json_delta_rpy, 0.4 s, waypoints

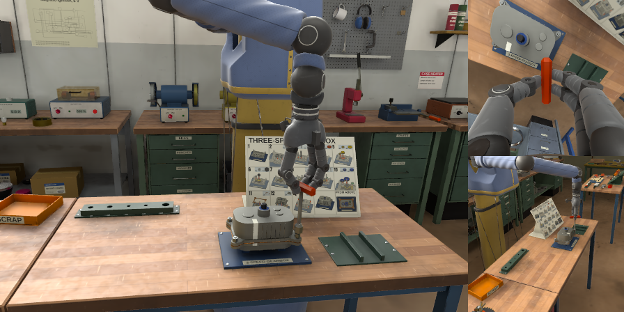R 845 -43 210, -4 4 -100, -43 90 5, 12, tips 0 -17 177, 15 16 178, -15 18 177. Base. Camera 1659 -273 552, -95 6 -31, 6 100 2

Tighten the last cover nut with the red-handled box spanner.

{"arm": {"position": {"x": -0.5, "y": -0.3, "z": 0.1}, "rotation": {"roll": -0.2, "pitch": 0.1, "yaw": 46.4}, "grip": 0.00, "thumb": {"thumb_x": 0.0, "thumb_y": 25.0, "thumb_z": -11.8}, "index": {"index_x": 0.0, "index_y": -15.7, "index_z": -6.3}, "middle": {"middle_x": 0.0, "middle_y": -23.7, "middle_z": -10.8}}, "base": {"forward": 0.0, "left": 0.1, "turn_left": 0.0}}
